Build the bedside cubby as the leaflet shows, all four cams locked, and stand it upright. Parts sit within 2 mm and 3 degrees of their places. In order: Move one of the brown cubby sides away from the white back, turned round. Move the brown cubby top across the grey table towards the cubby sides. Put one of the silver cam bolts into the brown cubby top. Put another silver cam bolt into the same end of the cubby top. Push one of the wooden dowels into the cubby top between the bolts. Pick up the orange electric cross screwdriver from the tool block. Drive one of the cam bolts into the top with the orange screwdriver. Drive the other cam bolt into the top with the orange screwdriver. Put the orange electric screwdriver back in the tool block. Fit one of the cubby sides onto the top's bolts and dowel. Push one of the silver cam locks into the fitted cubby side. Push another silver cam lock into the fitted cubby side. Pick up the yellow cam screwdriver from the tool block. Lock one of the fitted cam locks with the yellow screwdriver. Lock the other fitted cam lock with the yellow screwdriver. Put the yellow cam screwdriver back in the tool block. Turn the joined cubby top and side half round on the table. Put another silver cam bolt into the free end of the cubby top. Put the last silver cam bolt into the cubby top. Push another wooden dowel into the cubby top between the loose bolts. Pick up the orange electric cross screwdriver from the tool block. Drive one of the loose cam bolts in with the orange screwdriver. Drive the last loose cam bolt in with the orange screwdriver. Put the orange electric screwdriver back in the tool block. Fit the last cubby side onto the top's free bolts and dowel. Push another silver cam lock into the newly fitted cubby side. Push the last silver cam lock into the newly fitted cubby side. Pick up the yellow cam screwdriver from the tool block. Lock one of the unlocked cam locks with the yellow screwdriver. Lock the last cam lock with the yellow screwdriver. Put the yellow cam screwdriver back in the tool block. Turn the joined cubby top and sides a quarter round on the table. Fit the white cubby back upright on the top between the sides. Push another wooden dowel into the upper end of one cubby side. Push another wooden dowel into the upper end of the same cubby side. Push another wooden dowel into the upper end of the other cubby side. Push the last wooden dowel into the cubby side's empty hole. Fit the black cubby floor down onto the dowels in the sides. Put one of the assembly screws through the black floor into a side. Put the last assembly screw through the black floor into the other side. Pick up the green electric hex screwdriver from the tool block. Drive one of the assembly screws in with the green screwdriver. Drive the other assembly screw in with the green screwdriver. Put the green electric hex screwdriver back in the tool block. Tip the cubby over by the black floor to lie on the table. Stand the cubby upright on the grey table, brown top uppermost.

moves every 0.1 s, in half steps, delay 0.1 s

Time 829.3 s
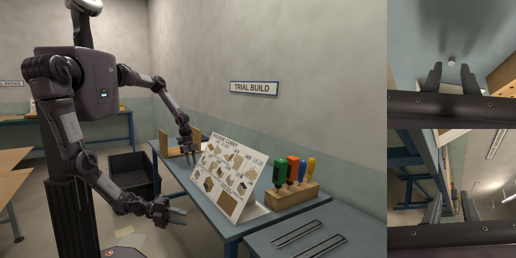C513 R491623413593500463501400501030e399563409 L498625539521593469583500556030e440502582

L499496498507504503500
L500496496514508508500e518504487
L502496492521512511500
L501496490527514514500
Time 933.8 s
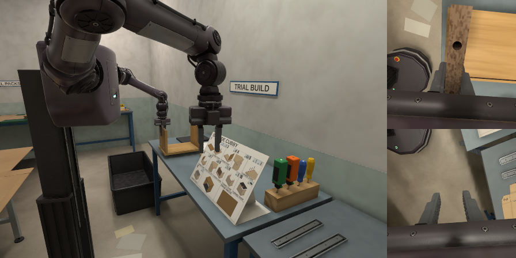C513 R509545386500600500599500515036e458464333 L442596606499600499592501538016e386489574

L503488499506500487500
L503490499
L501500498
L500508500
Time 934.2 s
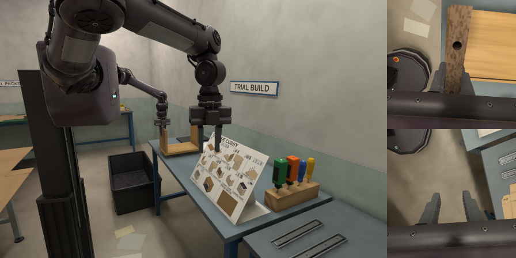C513 R509545386500600500599500515036e458464333 L442597606500600500592500538016e386489574

L502510501
L503510502506500487500
L503510502
L503516499503500499528
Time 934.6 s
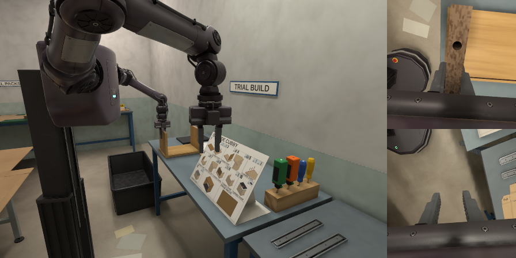C513 R509545386500600500599500515036e458464333 L442602606500600500592500538016e388490574

hold
hold
hold
hold
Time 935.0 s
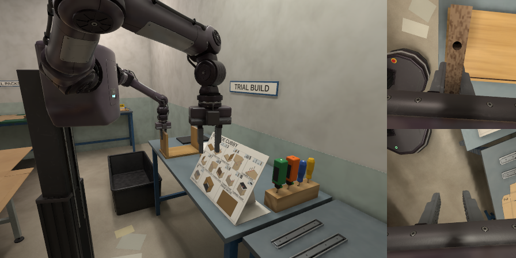C513 R509546386500600500599500515036e458463333 L444603606500600500592500539023e390492574

hold
L495500497
hold
hold
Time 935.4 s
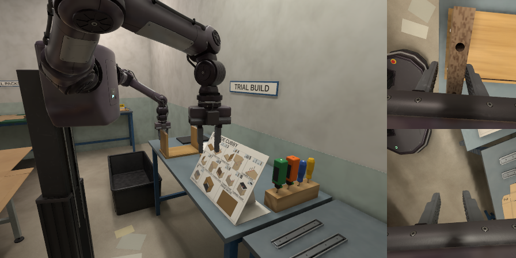C513 R509545386500600500599500515036e458463333 L443603606500600501592499538044e389491574

hold
hold
L499496497498500499500
L502496497497498501460
L504496498497498501460
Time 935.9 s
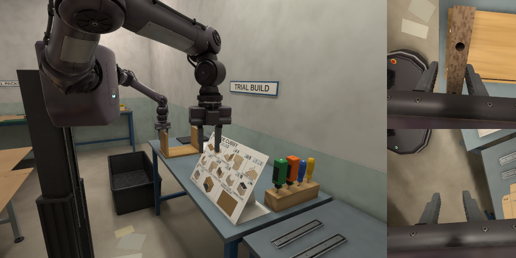C513 R509545386500600500599500515036e458463333 L443603606501600500592499538044e389491574

L502498497500500500460
L499498497500500500460
L497498498500500500500
L498496499
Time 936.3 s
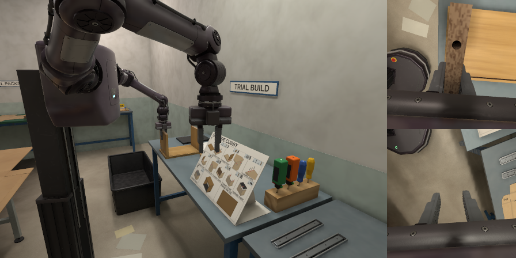C513 R509545386500600500599500515036e458463333 L444603606500600499592500539016e390492574

hold
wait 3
L498482499
L498470499
L499460497
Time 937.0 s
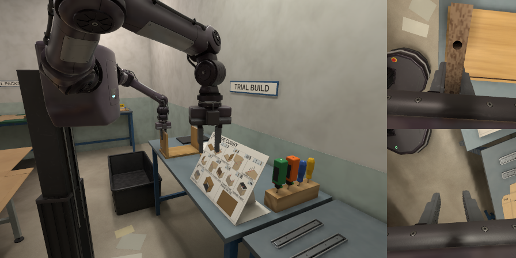C513 R509545386500600500599500515036e458463333 L444603606499600499592501539016e390492574

L502460497
L504468498
hold
L502478501
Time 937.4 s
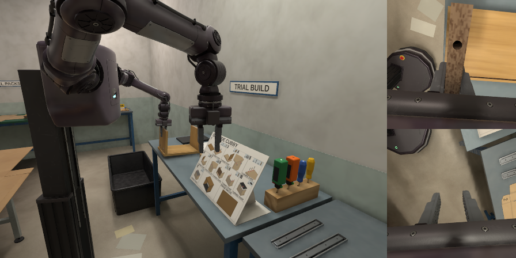C513 R509545386500600500599500515036e458464333 L443598606495600497592506539016e390491574

hold
hold
hold
hold
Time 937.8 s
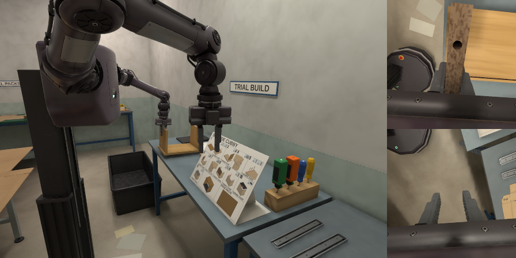C513 R509545386500600500599500515036e458463333 L443596606495600497592505539016e389491574

hold
hold
L507490500508496484500
L510490499510490478500
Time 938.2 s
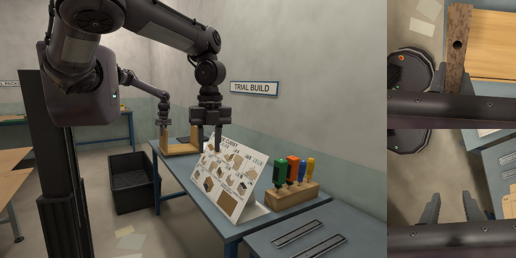C513 R509545386500600500599500515036e458464333 L443596606496600498592505539016e389491574

L508488495510480480500
L504488491506470487500
L504488491505464492500
L510488492507464490500
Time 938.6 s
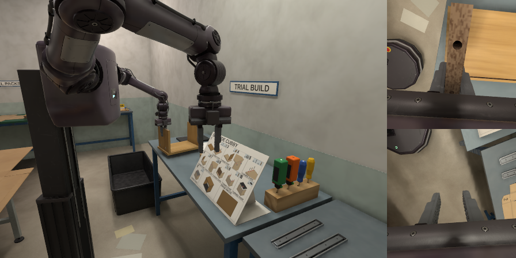C513 R509545386500600500599500515036e458464333 L444596604500600500582500557016e386489574

L513488494508466488500
L512488496509468489500
L512488500512468489500
L515490503513466487500
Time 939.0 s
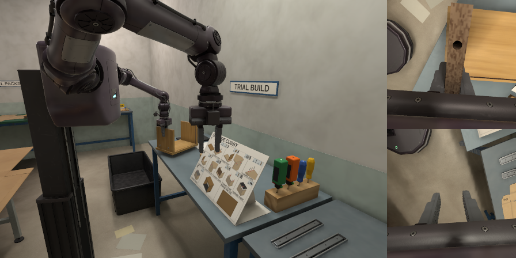C513 R509545386500600500599500515036e458464333 L447596603501600501561499580016e388490574

L517490504513466487500
L517490504512468489500
L519488508513468492500
L520488513513466494500
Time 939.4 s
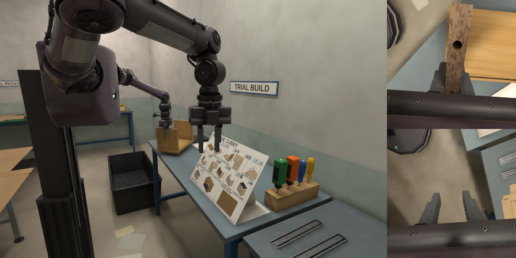C513 R509545386500600500599500515036e458464333 L450597604503600503539496592016e388490574

L520488518513466494500
L520488520515466495500
L520488520515466495500
L520488520514468497500
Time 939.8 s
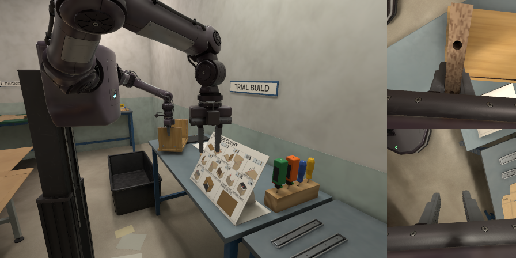C513 R509545386500600500599500515036e458464333 L455596608502600505511495599016e393493575

L517488521513472499500
Re505498508 L515488524513474499500e549514498
Re504496505 L514488526516476498500e548512496
Re504496505 L512488525517476499500e544512495
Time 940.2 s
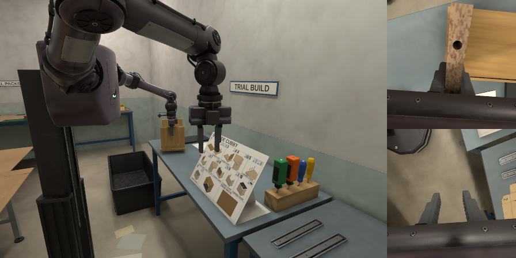C513 R509545386500600500599500515036e458463333 L460596612501600503488497599016e400495574

L509488523517476499500
L509488523514476500500
L511488524512476503500
L512492522512478503500
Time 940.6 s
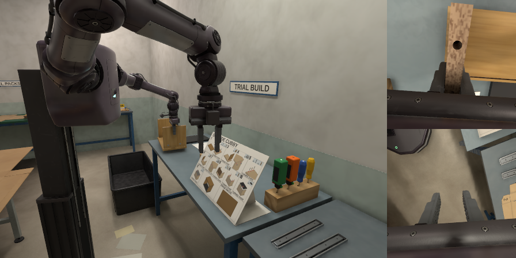C513 R509545386500600500599500515036e458463333 L463596618501600505468495595016e405497574

L506504516515488503500
L500514507514496504500
L496514499511500505500
L496508499509500504500
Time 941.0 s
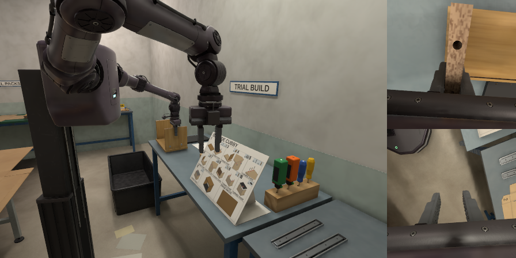C513 R509545386500600500599500515036e458463333 L465600620501600505460496592016e410500573

L497502501509500504500
L498498499508500503500
L498494499508500503500
L500494500508500503500
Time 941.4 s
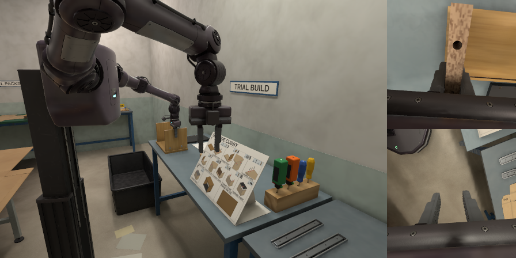C513 R509545386500600500599500515036e458463333 L465603620503600502460499592016e412502572

L500494500
hold
hold
hold
hold
